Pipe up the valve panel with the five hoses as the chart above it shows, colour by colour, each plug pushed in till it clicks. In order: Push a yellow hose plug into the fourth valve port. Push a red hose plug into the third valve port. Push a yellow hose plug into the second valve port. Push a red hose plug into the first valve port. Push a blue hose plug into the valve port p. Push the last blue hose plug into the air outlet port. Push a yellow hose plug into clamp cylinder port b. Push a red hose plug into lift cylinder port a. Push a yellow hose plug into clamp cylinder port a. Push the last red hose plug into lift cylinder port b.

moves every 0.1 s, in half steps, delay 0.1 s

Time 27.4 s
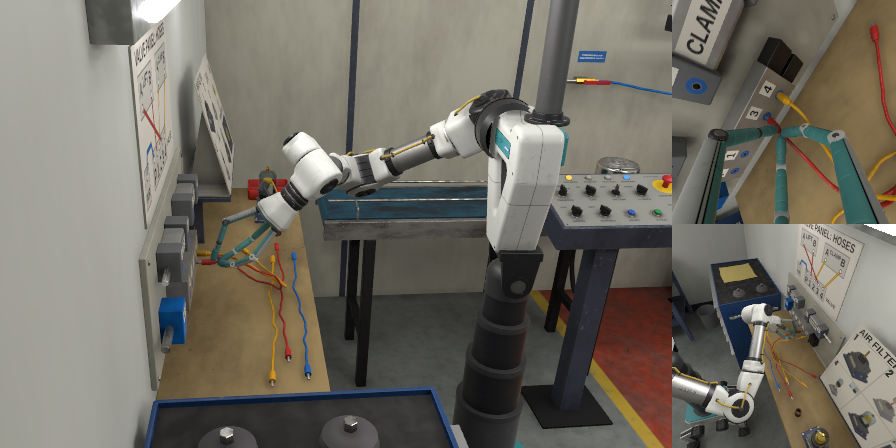C524 R443669560428569489568573510007t500482700i506499696m494499696e522648648

R482496496
R479496496i484497494
R479494496
R483494495
hold
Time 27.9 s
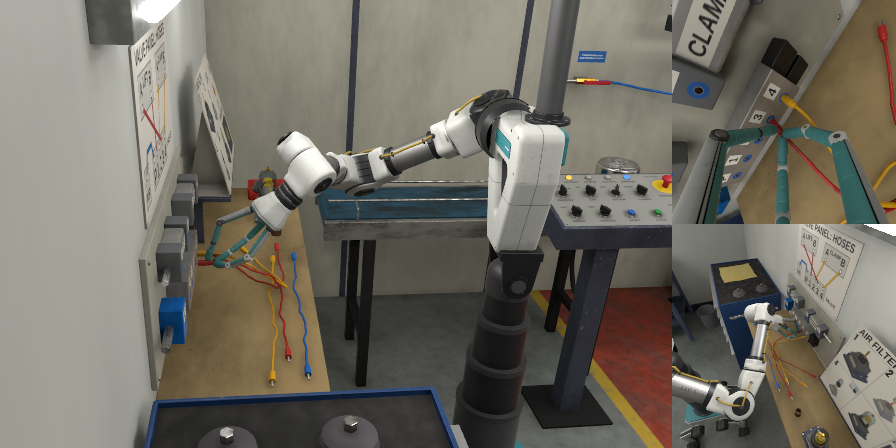C524 R440668559428569489568572511007t500482700i505502696m494501696e521647647

hold
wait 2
R487496500
R483496501
R480494500
R477494500
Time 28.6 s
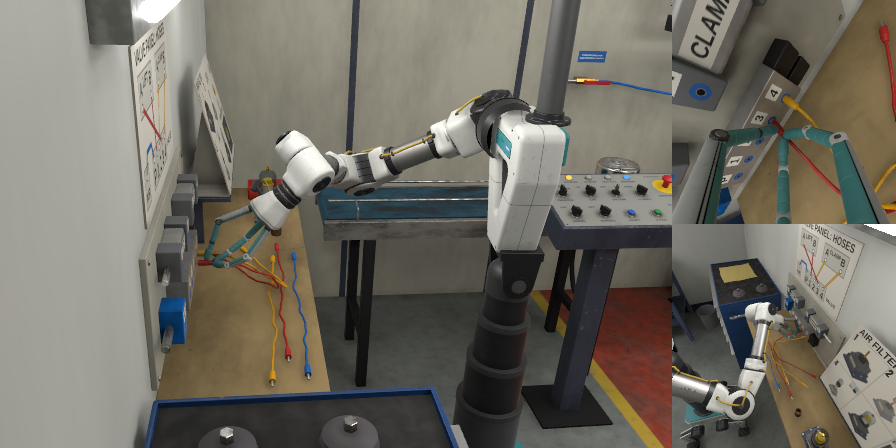C524 R439668559429569489568572511008t500482700i505503696m494503696e521647647

R476492499
R473492498
R472494499i484491493
R470496498i484491492m516490493
R472494499i483490492m517490493
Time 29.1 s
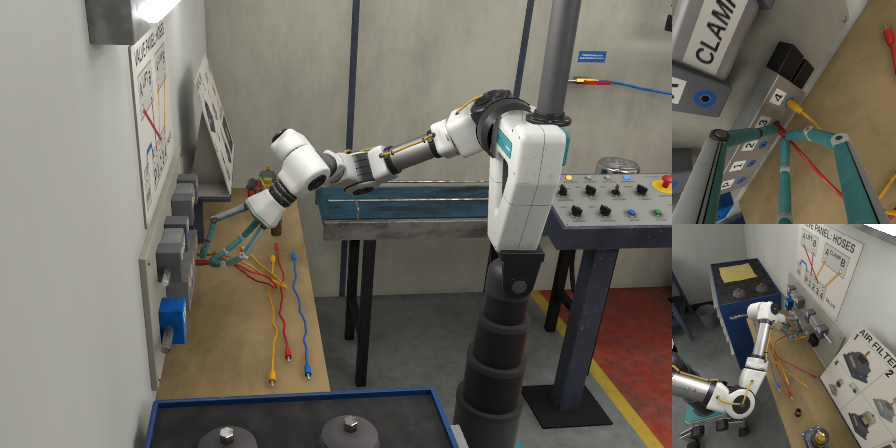C524 R437667560429569489569572511010t500482700i505507697m494506696e520646646

R468496498
R466496499
R498502497500500500500
R500502497
Ri482487492
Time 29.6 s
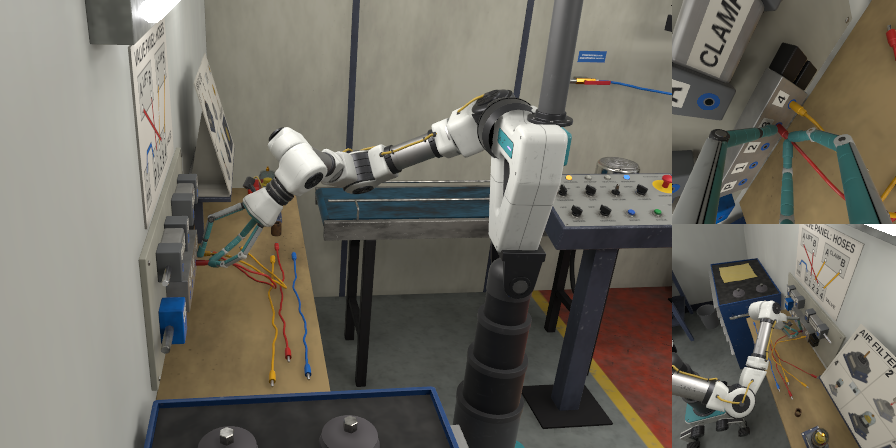C524 R436667559429570489569571511015t500482700i505510696m494510696e519645645

hold
Rm516490493
hold
R492498499
R499500498
R507502499
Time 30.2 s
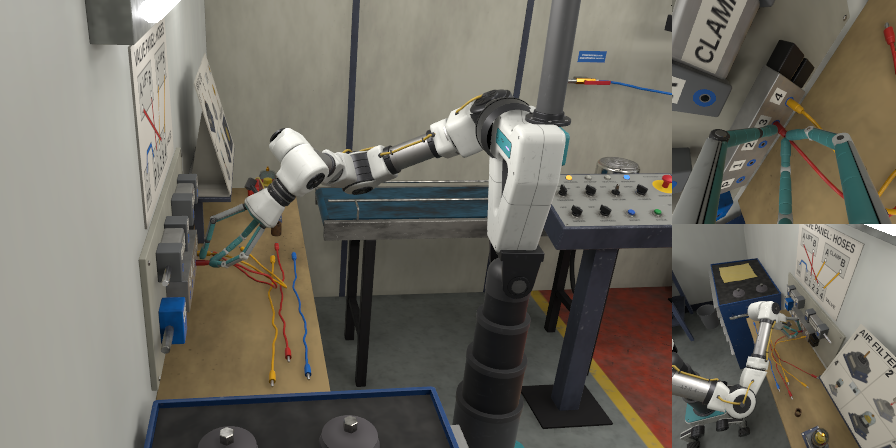C524 R437667559430570489569571511011t500482700i505507696m494506696e520645646

R513504500i482491492
R517506502
R516504500m517493493
hold
hold
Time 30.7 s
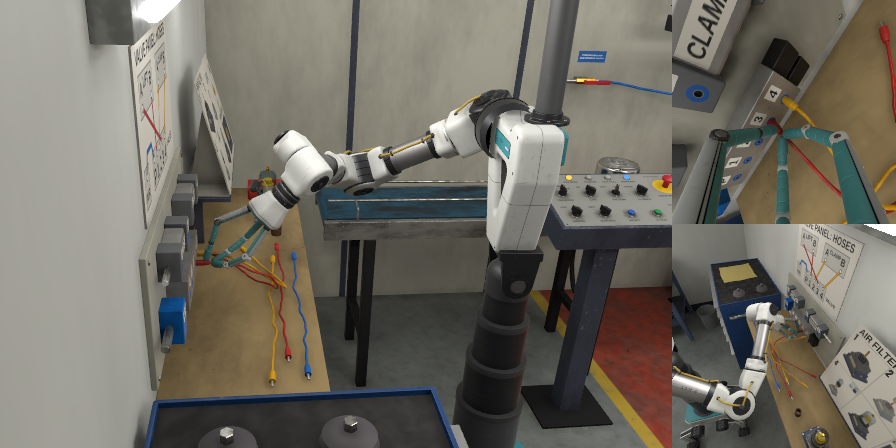C524 R439669560429570489569572511007t500482700i505501696m494500696e521647647

Rt500500499
hold
hold
Ri503506503m497506503
Ri505506503m496507503
Ri505506503m495507503
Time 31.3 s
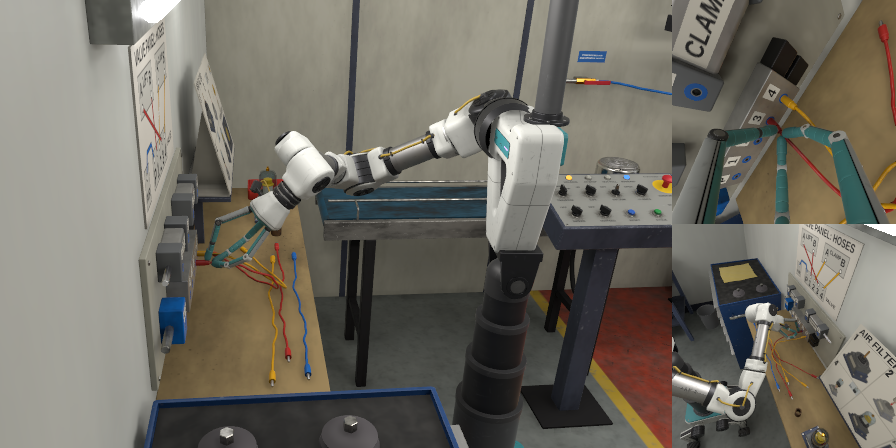C524 R440669560429570489569572511009t500482699i507501697m492501697e521647647

hold
Rm498501501
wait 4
R516478500500498500500
R530460499500494500500
R546454487500482500500
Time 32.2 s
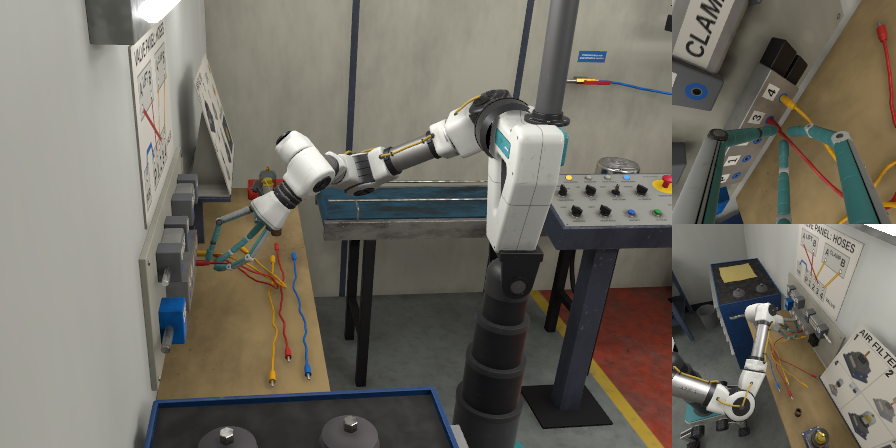C524 R441668560429570488569572511016t500482699i511506699m488507699e521647648

R553464471500468500500
R554480455500458500500
R552494444500456500500
R549504436500454500500
R546510433500454500500
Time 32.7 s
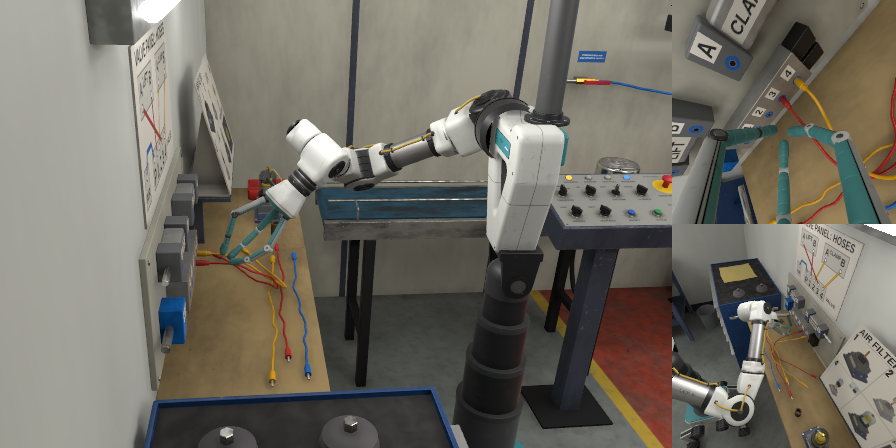C524 R450662553433570474565572525016t500482699i511506699m488506699e522645652

R544514433500454500500
R544514433500454500500
R542514431500454500500
R542514431497454500500
R541516432497454500500
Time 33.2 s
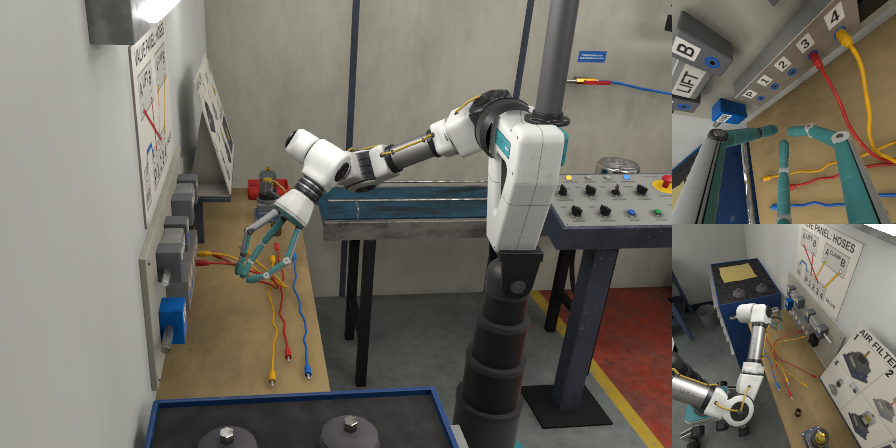C524 R460665538445570454553572545016t500482699i511506699m488506699e522646651

R541518432497454500500
R541522432500452500500
R542526434500454500500
R540532438498454501500
R541538439498454501500
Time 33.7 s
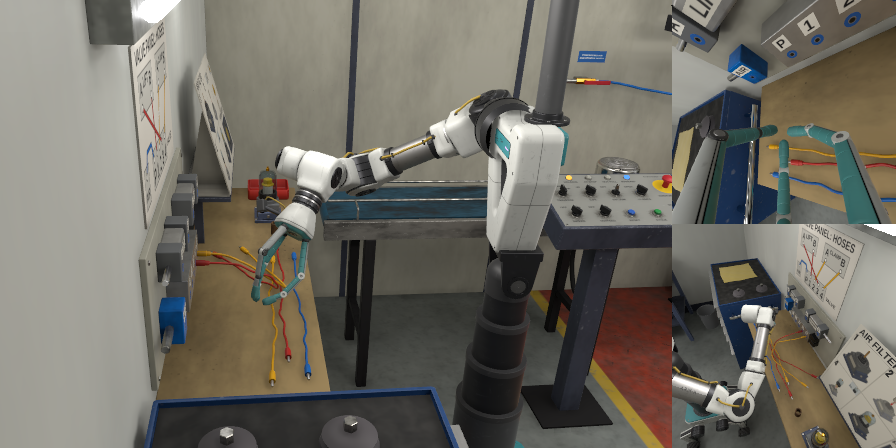C524 R469670523463570439536572560016t500482699i511506699m488506699e522647648

R539544443498454501500
R536552446499454498500
R528558452499456498500
R521560455499460498500
R511558466498472501500
